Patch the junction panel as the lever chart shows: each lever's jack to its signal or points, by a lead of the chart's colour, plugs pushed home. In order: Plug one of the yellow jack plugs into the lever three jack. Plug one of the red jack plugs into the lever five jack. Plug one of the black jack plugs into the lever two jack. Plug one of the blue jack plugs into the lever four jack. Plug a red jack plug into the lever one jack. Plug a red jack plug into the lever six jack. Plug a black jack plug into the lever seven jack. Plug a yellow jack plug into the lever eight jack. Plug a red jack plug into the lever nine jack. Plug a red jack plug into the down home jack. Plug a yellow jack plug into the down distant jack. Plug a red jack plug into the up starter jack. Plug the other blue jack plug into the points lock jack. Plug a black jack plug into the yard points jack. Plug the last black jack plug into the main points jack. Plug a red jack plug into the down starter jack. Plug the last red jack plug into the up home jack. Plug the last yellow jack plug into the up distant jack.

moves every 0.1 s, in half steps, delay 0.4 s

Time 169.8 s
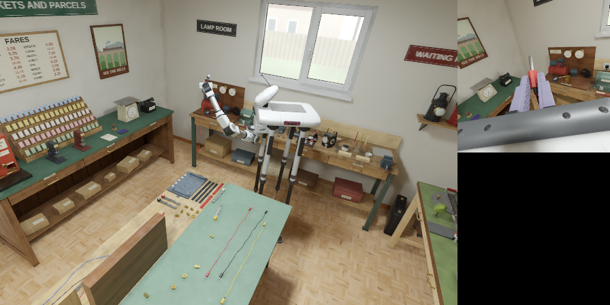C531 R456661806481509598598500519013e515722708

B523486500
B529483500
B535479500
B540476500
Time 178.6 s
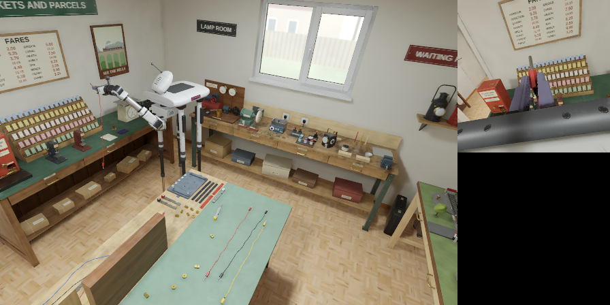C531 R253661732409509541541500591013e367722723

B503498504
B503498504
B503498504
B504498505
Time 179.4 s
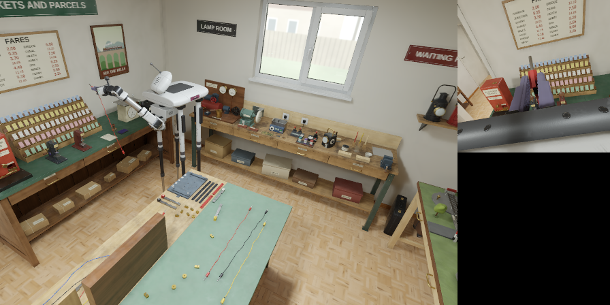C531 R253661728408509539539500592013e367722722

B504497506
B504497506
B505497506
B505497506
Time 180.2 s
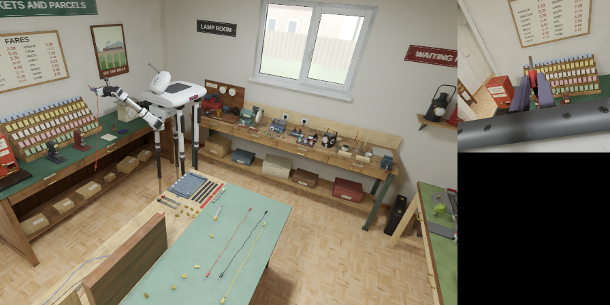C531 R253661722407509536536500593013e367722719

B505497506
B505497506
B504497506
B504497506
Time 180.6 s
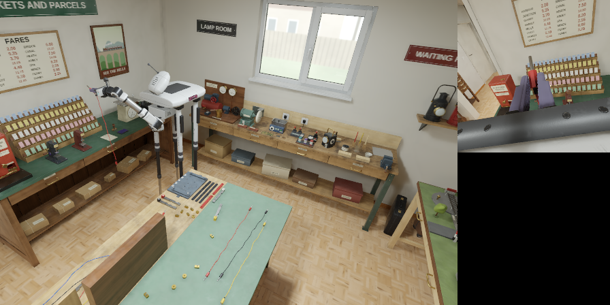C531 R254661718406508534534500594013e368722718

B504497506
B504497506
B504497505
B504498505
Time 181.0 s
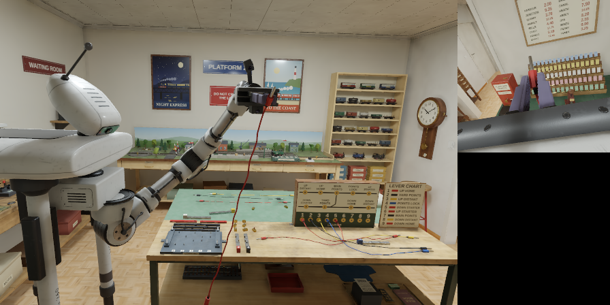C512 R526502404519509402402500481013e468562502

B504498505
B503498505
B503498504
B503498503
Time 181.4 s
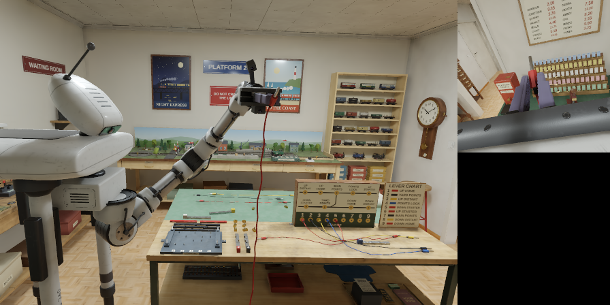C512 R529502406521509403402500479013e469562503

B502498503
B502498503
B502499503
B502499503
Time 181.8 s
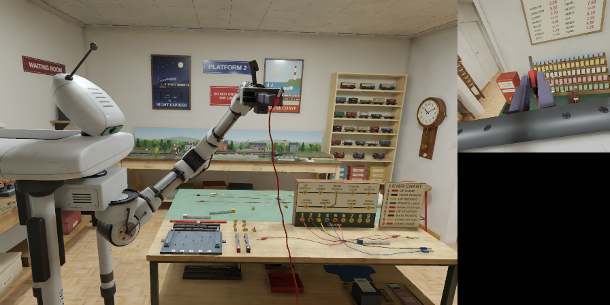C512 R531502407522509403402500478013e469562504

hold
hold
B501499501
hold
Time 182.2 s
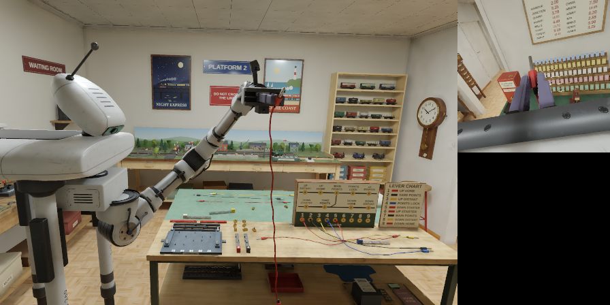C512 R532502408523509403403500477013e470562504

B502499503
B508495511
B519488525
B531480541
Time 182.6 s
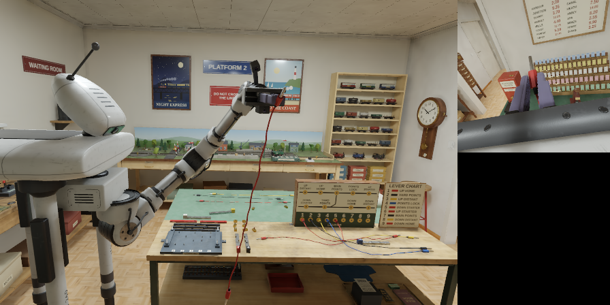C512 R532502408523508403403500477013e470562504

B541475554
B548471563
B553469569
B554468571
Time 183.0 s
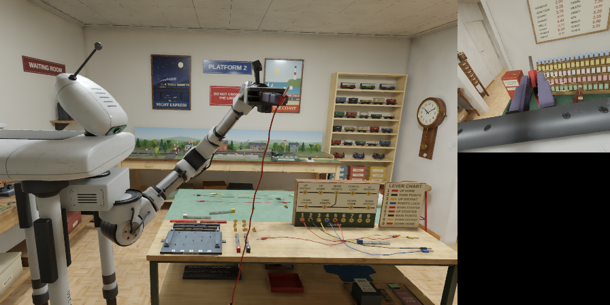C512 R536501413527508404404500473013e471562506

B553469569
B548471564
B541475555
B532480544
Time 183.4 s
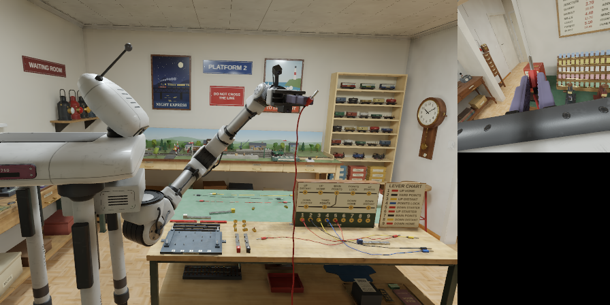C512 R560502435543508410410500457013e479562515

B522487529
B510494514
B504497504
B507495503
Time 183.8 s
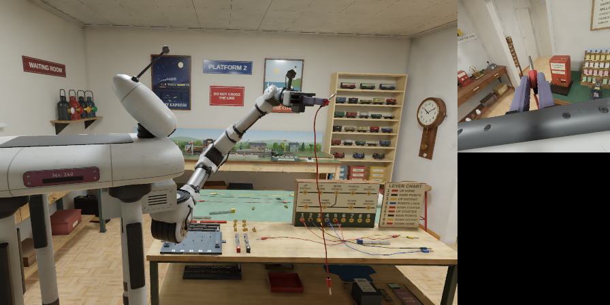C512 R580502463559509420420500440013e485562527

B514491507
B522486511
B529481515
B535477518
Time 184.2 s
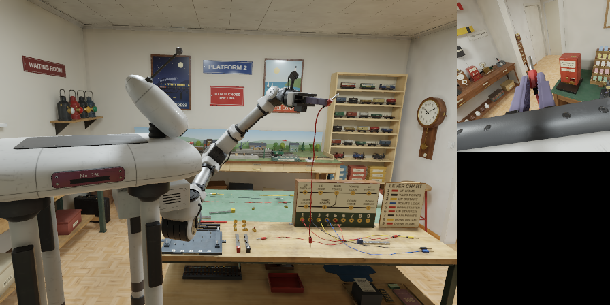C512 R585502473564508423423500436013e487562530

B540474521
B545471523
B550468526
B554466528
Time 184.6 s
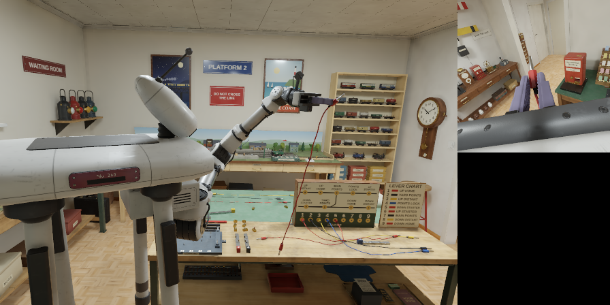C512 R593502477566508425425500434013e493562532

B557465529
B559463530
B560462531
B561461532
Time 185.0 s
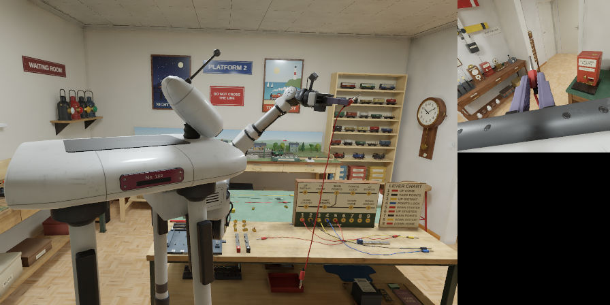C512 R611502488571509430430500429013e508562536

B562461532
B562462532
B560463531
B557464529
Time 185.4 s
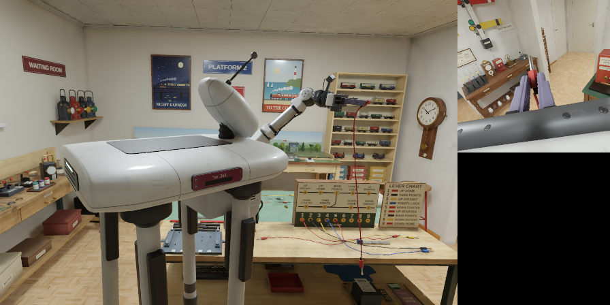C512 R634502504577509437436500423013e527562543

B554465528
B551467526
B547470524
B542474521
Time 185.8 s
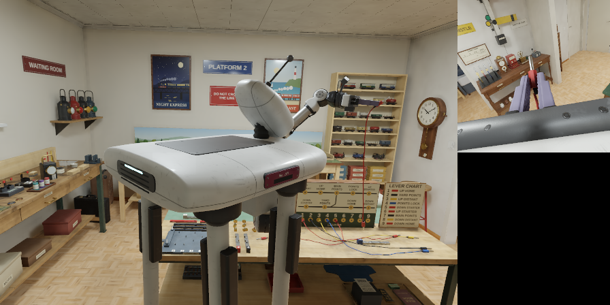C512 R655502521582509443443500418013e546562552

B536477519
B530481516
B523484513
B517489509
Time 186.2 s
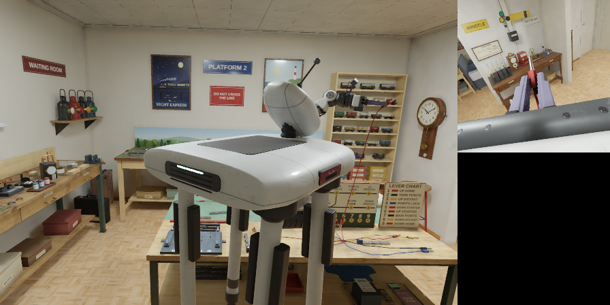C512 R675502541587509451450500413013e562562561

B510493505
hold
hold
hold
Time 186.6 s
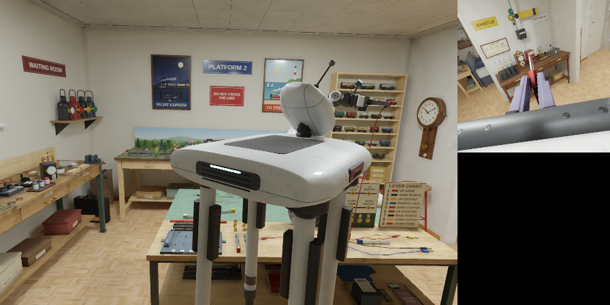C512 R685502553589509455455500411013e571562568

hold
hold
hold
hold
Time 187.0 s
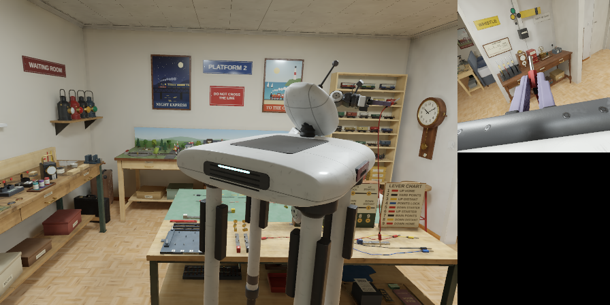C512 R686502555589509456455500410013e573562569

hold
hold
hold
hold
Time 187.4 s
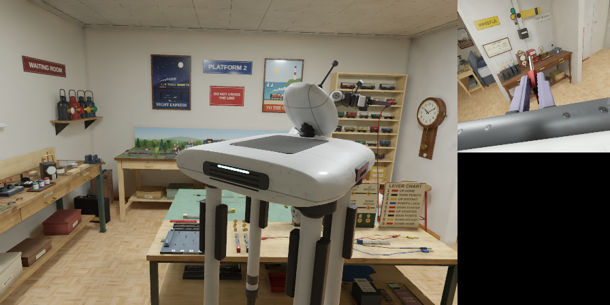C512 R686502555589509456455500410013e573562569

hold
hold
hold
hold
